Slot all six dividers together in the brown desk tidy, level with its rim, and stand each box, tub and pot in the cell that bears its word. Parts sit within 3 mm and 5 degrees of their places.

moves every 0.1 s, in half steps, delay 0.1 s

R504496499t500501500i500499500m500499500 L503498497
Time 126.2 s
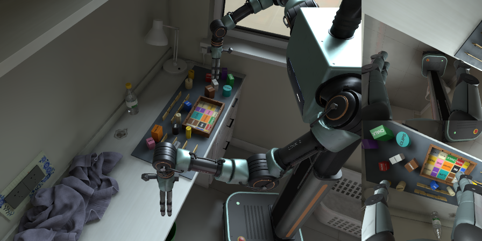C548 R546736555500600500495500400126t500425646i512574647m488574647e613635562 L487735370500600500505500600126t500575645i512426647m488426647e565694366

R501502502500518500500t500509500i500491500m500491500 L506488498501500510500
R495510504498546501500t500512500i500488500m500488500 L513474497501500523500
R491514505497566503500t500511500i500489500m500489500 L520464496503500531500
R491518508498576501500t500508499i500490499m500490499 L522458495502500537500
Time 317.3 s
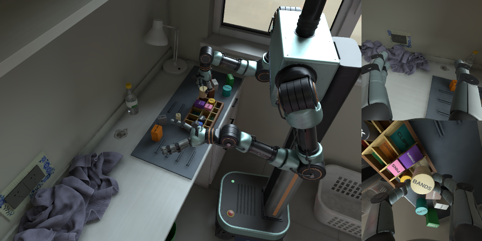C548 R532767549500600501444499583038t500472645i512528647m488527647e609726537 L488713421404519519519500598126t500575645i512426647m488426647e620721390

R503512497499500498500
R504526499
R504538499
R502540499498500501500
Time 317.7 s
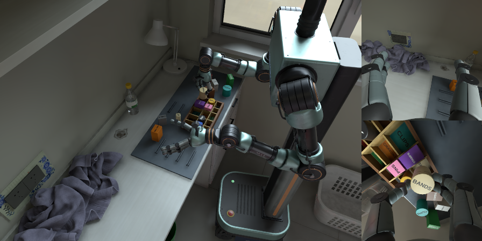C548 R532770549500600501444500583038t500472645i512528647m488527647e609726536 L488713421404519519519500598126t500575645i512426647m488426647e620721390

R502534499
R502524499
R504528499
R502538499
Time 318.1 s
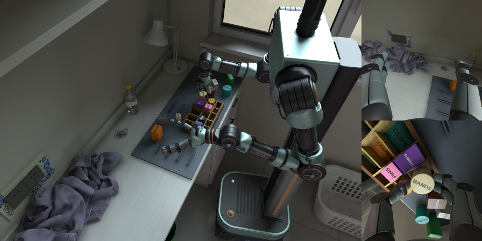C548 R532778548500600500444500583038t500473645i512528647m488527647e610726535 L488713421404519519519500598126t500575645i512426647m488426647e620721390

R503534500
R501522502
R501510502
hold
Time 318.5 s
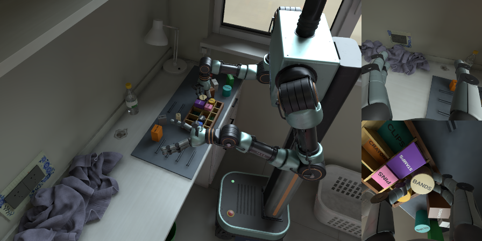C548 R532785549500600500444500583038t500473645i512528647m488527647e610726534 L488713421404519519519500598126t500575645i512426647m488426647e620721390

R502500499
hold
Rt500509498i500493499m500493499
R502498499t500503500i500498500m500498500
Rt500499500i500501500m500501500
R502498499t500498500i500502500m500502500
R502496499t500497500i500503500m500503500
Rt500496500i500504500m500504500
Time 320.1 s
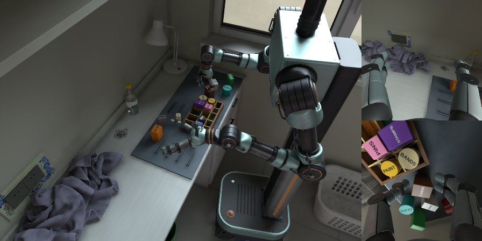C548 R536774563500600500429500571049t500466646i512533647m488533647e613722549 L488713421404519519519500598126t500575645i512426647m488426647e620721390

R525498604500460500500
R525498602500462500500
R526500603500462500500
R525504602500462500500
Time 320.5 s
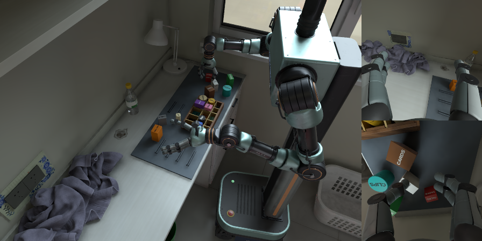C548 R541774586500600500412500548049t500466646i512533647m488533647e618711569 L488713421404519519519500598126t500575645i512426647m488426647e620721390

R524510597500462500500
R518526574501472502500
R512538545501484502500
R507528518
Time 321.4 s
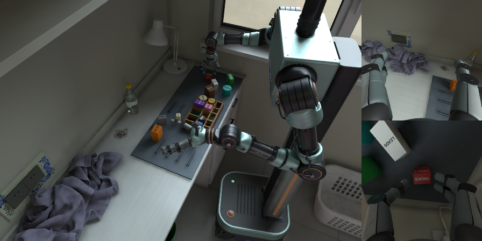C548 R545781605500600500403500525049t500466646i512533647m488533647e617704576 L488713421404519519519500598126t500575645i512426647m488426647e620721390

R500526500
R500532500500498500500
R500530497
R500514497
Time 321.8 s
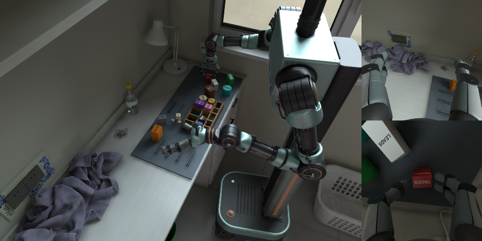C548 R545786606500600499403500524049t500466646i512533647m488533647e615707574 L488713421404519519519500598126t500575645i512426647m488426647e620721390

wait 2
R502498499
hold
R502498499t500505500i500495500m500495500
hold
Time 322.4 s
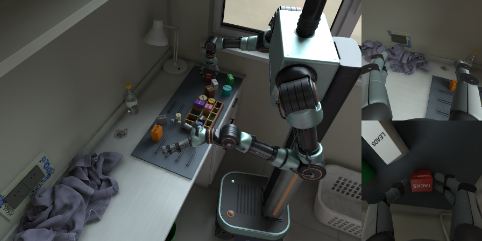C548 R545788605500600500403500523049t500466646i512533647m488533647e614708573 L488713421404519519519500598126t500575645i512426647m488426647e620721390

Rt500505500i500494500m500494500
Rt500505500i500494500m500494500
Rt500505500i500494500m500494500
Rt500501500i500498500m500499500
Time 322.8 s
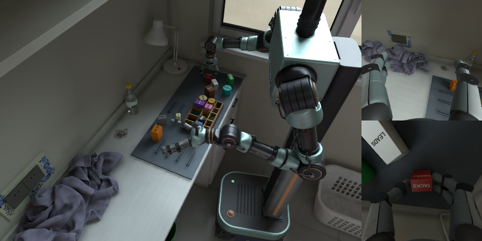C548 R545788605500600500403500523039t500472646i512527647m488527647e614708573 L488713421404519519519500598126t500575645i512426647m488426647e620721390

Rt500505499i500497499m500497499
Rt500509497i500494498m500494498
Rt500512496i500491497m500491497
hold
R502486499t500512497i500491498m500491498
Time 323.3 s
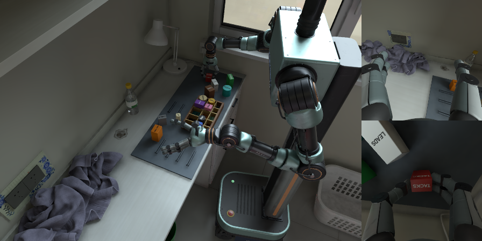C548 R545788606500600500403500523035t500473645i512525647m488525647e614708573 L488713421404519519519500598126t500575645i512426647m488426647e620721390

R502468499
R503448497500504500500
R502436493500514500500
R506434485500532500500
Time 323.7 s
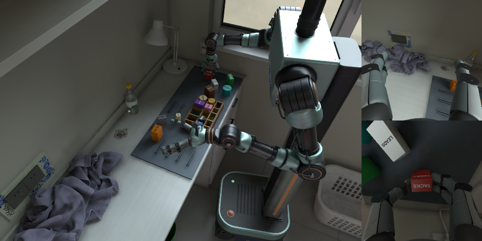C548 R545781605500600500403500526035t500474645i512526647m488525647e617705576 L488713421404519519519500598126t500575645i512426647m488426647e620721390

R509440474500554500500
R515454462500570500500
R517468452500574500500
R520478446500574500500
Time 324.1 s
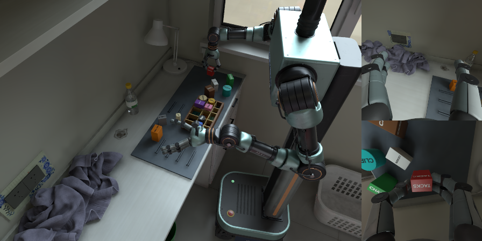C548 R547770600500600500421500561035t500474645i512526647m488526647e623699581 L488713421404519519519500598126t500575645i512426647m488426647e620721390

R522486442500576500500
R521490441501576502500
R521490441501576502500
R522490442500576500500
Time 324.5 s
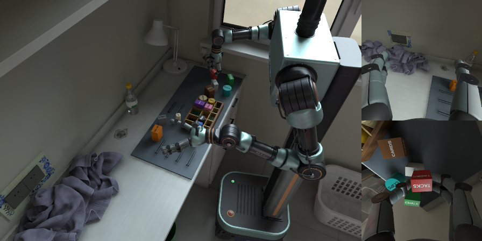C548 R551768588499600501464499593035t500474645i512526647m488526647e629696582 L488713421404519519519500598126t500575645i512426647m488426647e620721390

R521490444500574500500
R519492445500570500500
R517492449500566500500
R513494463500548500500
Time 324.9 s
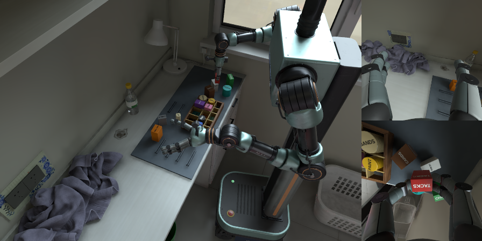C548 R555766576500600502516498599035t500474645i512526647m488526647e633696580 L488713421404519519519500598126t500575645i512426647m488426647e620721390

R507496484499524498500
hold
R502498499
hold
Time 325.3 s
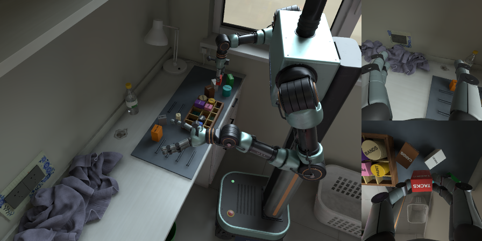C548 R556766573501600501532499595035t500474645i512526647m488525647e634697579 L488713421404519519519500598126t500575645i512426647m488426647e620721390

R500492497 L502494499
R500480497e500482500 L503480497e500482500
R502464499501500502500e502464499 L500464497e500464500
R503456500e502454499 L500456497e500452500
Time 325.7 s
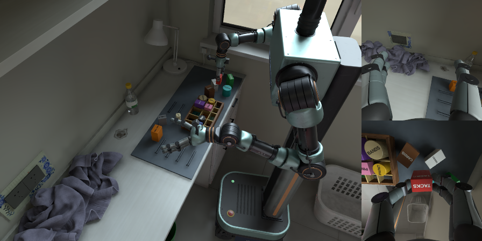C548 R556763573501600501532499595035t500474645i512526647m488525647e634696579 L489710421404519519519500598126t500575645i512426647m488426647e619720390

R502460499e500460497 L503462497e501458502
R502470499e499474498 L503472497e503470500
hold
hold
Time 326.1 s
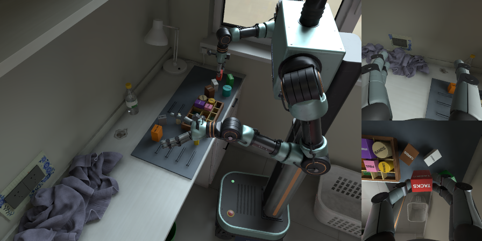C548 R557756573500600501532499595035t500474645i512526647m488526647e635688579 L489703421404519519519500598126t500575645i512426647m488426647e620711390

hold
hold
hold
B500501500
B501507498
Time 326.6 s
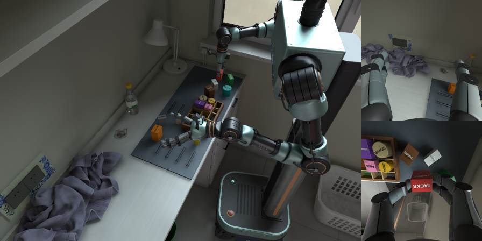C548 R556756573501600501532499595035t500474645i512526647m488526647e635688579 L488704421404519519519500598126t500575645i512426647m488426647e620711390

B503517496
B506529493
B508540491
B509550489
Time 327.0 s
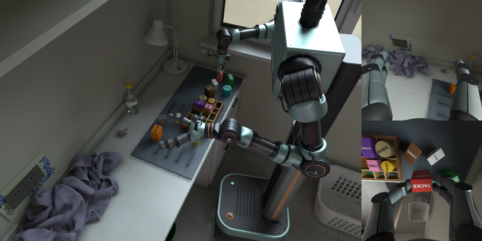C548 R556756569500600501533499595035t500474645i512526647m488526647e634688573 L486703418404519520520500598126t500575645i512426647m488426647e616711384

B510556488
R500498497 B511562486
B513566485
B513568485
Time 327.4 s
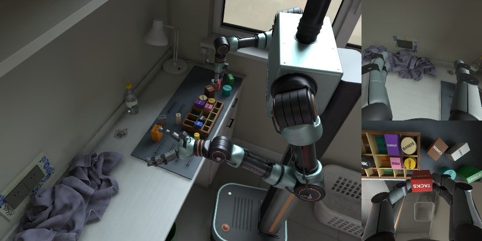C548 R551756548500600501536499593035t500474645i512526647m488526647e629688550 L476704399405519523524500597126t500575645i512426647m488426647e605711362

B513566485
B512564485
B512561486
B510554488
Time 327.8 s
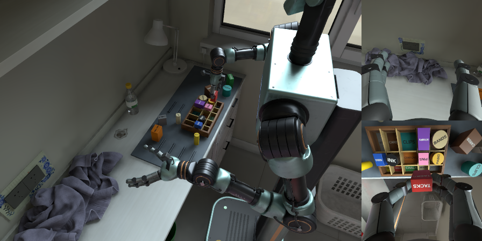C548 R544756524501600501540498592035t500474645i512526647m488526647e622688523 L462704379406519528528500596126t500575645i512426647m488426647e590711336

B509548489
B507538491
B505527494
B503517496
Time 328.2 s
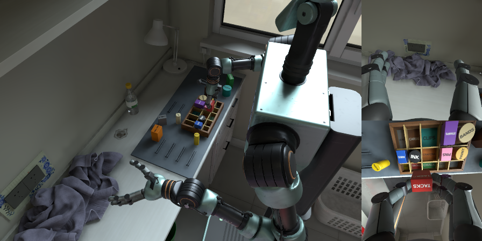C548 R538756507501600502543498590035t500474645i512526647m488526647e617688504 L452704364407519531531499595126t500575645i512426647m488426647e578711318

hold
hold
hold
hold
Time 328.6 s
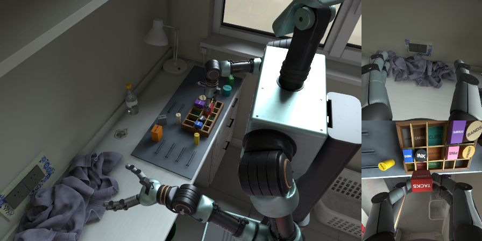C548 R537756504501600502544498590035t500474645i512526647m488526647e615687500 L450704361407519531532500595126t500575645i512426647m488426647e576711314

hold
hold
R500514494
R502534496
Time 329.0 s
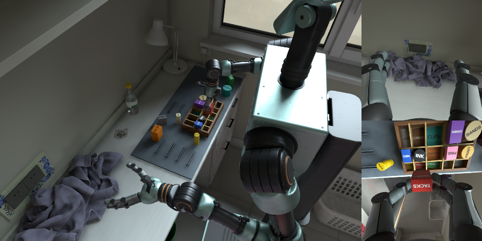C548 R537756504501600501544499590035t500474645i512526647m488526647e616688500 L450704362407519531532500595126t500575645i512426647m488426647e576711314

R505544496500498500500
R505546496
R503542497
R502532496
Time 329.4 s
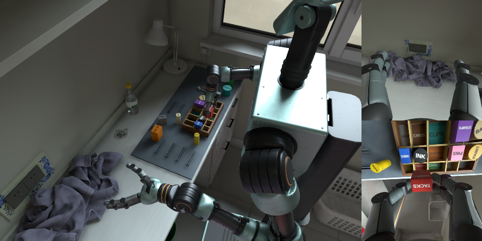C548 R538765504501600501543499590035t500474645i512526647m488526647e615695493 L450703362407519531532500595126t500575645i512426647m488426647e576711314

R502520496
hold
hold
hold
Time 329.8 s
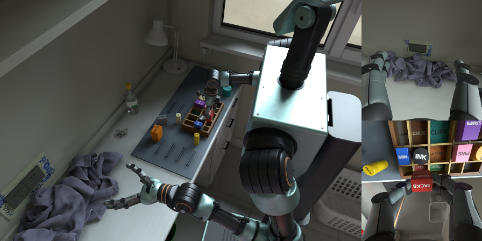C548 R538770503501600501543498590035t500474645i512526647m488526647e614698489 L450703362407519531532500595126t500575645i512426647m488426647e576711314

hold
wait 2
R499510498
R497522500500498503500
R497534500
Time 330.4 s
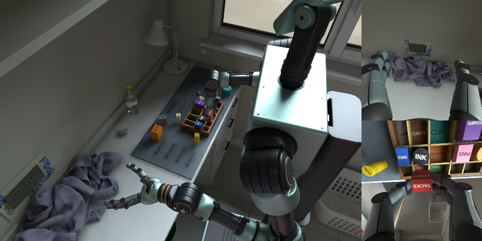C548 R537771503501600501543499590035t500474645i512526647m488526647e614699488 L450704362407519531532500595126t500575645i512426647m488426647e576711314

R500538500
R502532499
R502524499
R502530499
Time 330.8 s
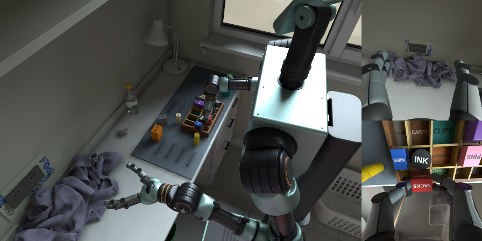C548 R537778504500600501542499591035t500474645i512526647m488526647e613702484 L450704362407519531532500595126t500575645i512426647m488426647e576711314

R500538497
R502534499
R502522499
R500510500
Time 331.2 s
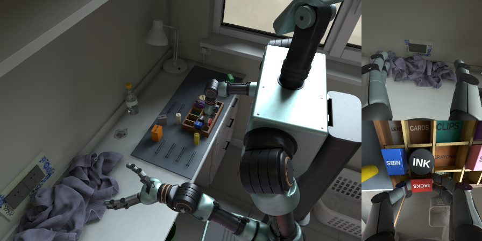C548 R537786504500600501542499591035t500474645i512526647m488526647e610705480 L450704362407519531532500595126t500575645i512426647m488426647e576711314

R502504499
hold
hold
R502502499t500508498i500493499m500493499
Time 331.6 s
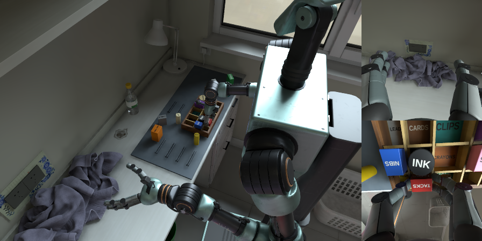C548 R537786504500600502542498591035t500474645i512525647m488525646e610706479 L450703362407519531532500595126t500575645i512426647m488426647e576711314

Rt500503500i500498500m500498500
R502500499t500499500i500501500m500501500
Rt500498500i500502500m500502500
R502498499t500497499i500504500m500504500
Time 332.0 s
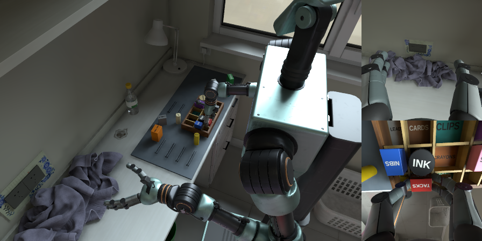C548 R537786504500600502542499591037t500471646i512526647m488526647e610706479 L450704362407519531532500595126t500575645i512426647m488426647e576711314

R502492499t500497499i500505500m500505500
R502470499t500496500i500506500m500505500
R499448496t500497500i500504500
R486440477
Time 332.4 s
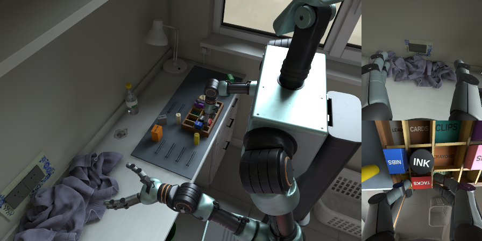C548 R537782504500600501542499591046t500468645i512531647m488531647e611705480 L450704362407519531532500595126t500575645i512426647m488426647e576711314

R474446454
R459462430
R450480419499502498500
R445490413
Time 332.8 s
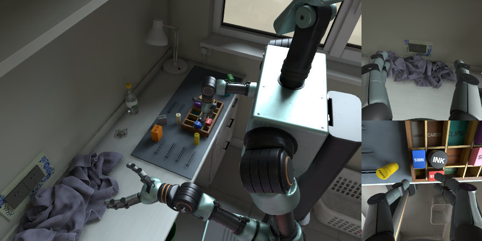C548 R531773493499600501542499591049t500467645i512532647m488532647e609707477 L450703362407519531532500595126t500575645i512426647m488426647e576711314

R447496414
R459508430
R473516452498500501500
R487512475
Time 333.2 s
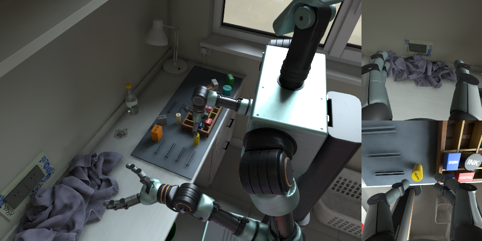C548 R521773477500600501543499590049t500467645i512532647m488532647e598716456 L450704362407519531532500595126t500575645i512426647m488426647e576711314

hold
hold
hold
hold
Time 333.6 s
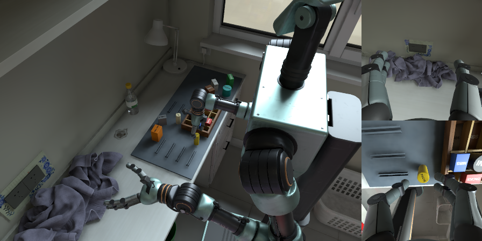C548 R520775475500600500543500590049t500467645i512532647m488532647e596717452 L450704362407519531532500595126t500575645i512426647m488426647e576711314

hold
R501500502
hold
hold
hold
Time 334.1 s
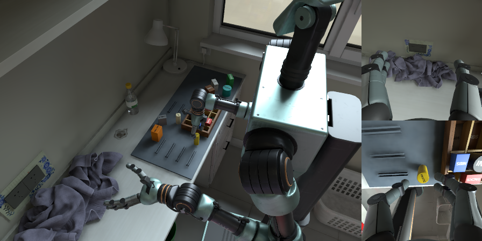C548 R519775476499600500543500590049t500467645i512532647m488532647e596717453 L450704362407519531532500595126t500575645i512426647m488426647e576711314

R503514500t500505500i500495500m500495500
R501528502
R503532500t500505500i500495500m500495500
R501528502t500505500i500495500m500495500
